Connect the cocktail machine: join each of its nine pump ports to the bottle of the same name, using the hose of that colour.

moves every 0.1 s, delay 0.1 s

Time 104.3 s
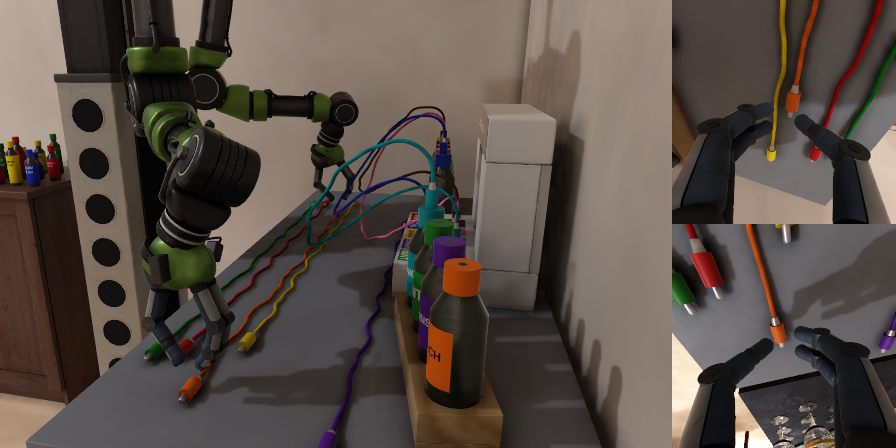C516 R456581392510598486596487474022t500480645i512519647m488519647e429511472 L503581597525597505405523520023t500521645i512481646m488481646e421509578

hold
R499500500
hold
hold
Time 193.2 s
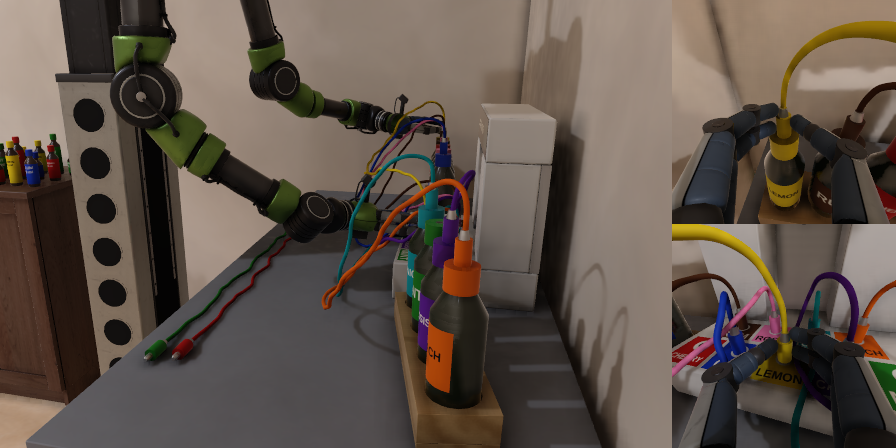C516 R542570500599512502503493400015t500483645i512516646m488516646e423507471 L576539630599510493492510401015t500517644i512485646m488484646e461504597

R469492498500498506500t500497501i500502500m500504501 L469492501501498508500t500503501i500497501m500498501
R466490498500497508500m500503501 L465490502501497510500t500500501
R464490498500497509500t500501500 L462489502501496513500t500499500
R463489497499496510500m500499500 L459487502501495516500i500501500
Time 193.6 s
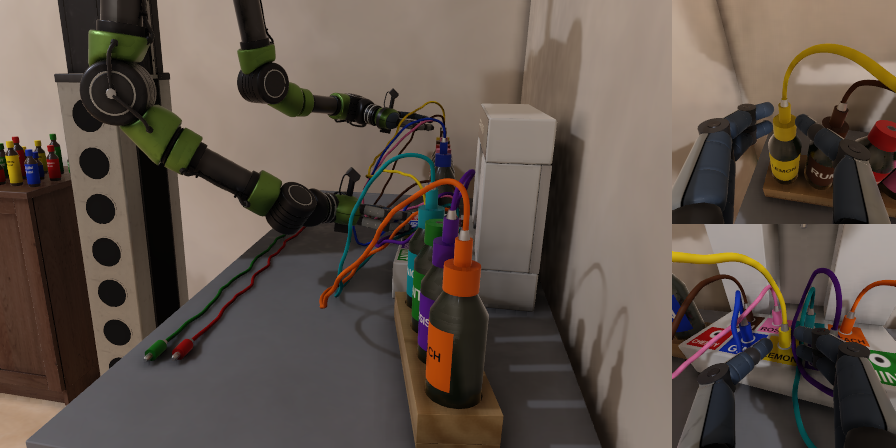C516 R533568499598518505506493400024t500479646i512519646m488521647e412506469 L566536631598518495493510401024t500521646i512480647m488481647e455506592

R463489497499495511500 L456487503501494518500
R462489498499495512500 L453486503500494520500
R460489498499495513500 L451487503500493521500
R456489498498494514500 L451487503500493522500
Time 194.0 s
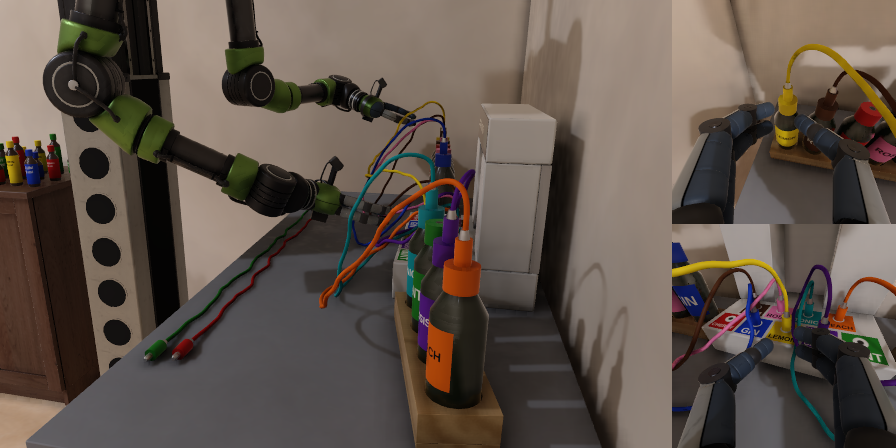C516 R523566499596528509511493401023t500480646i512519646m488520647e399503468 L555534632594534500496510401022t500520646i512481647m488481647e447507585

R452489498498494516500 L450488503499493522500
R449488497497493517500 L451488504499493522500
R449489498497493517500 L454489504499494521500
R451490497497494516500 L458491503499494519500
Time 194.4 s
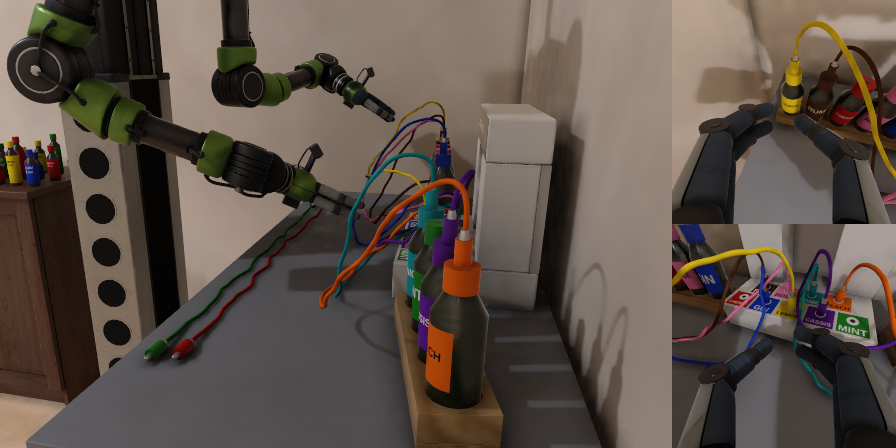C516 R509563499589543514518493402022t500480646i512519646m488520647e387497469 L540530633584554506501509400022t500520646i512481647m488481647e442507579

R458492498497495514500 L466493503499495516500
R467494498498496511500 L474495502499496512500
R479496499499497507500 L484497501499498508500
hold
